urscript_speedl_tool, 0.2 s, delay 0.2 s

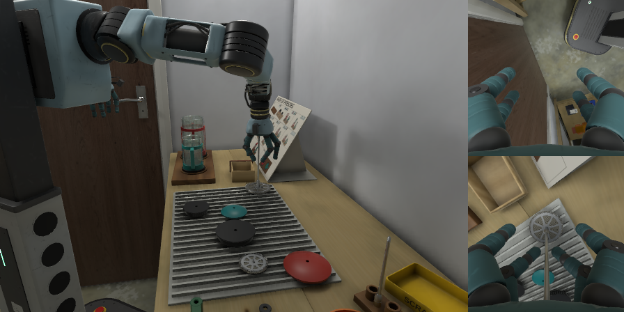R 85 314 940, 3 100 7, 92 0 -40, 78, tips 19 -47 131, 19 47 131, -19 15 131, -19 -16 131. L -513 202 1178, 0 100 0, -17 0 -99, 80, tips 19 48 131, 19 -48 131, -19 -48 131, -19 48 131. Base. Camera 1201, 0 32 95, 100 1 0

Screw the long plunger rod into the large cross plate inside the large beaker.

speedl(in_tool([-0.008, -0.038, 0.000, 0.18, -0.03, -2.11]), a=5) # right
rq_move(76) # right
set_thumb([0.000, 0.000, 0.000]) # right
set_index([0.000, 0.000, 0.000]) # right
set_middle([0.000, 0.000, 0.000]) # right
set_ring([0.000, 0.000, 0.000]) # right
speedl(in_tool([0.000, 0.000, 0.000, 0.00, 0.00, 0.00]), a=5) # left
rq_move(71) # left
set_thumb([0.000, 0.000, 0.000]) # left
set_index([0.000, 0.000, 0.000]) # left
set_middle([0.000, 0.000, 0.000]) # left
set_ring([0.000, 0.000, 0.000]) # left
set_base([0.000, 0.000, 0.00])
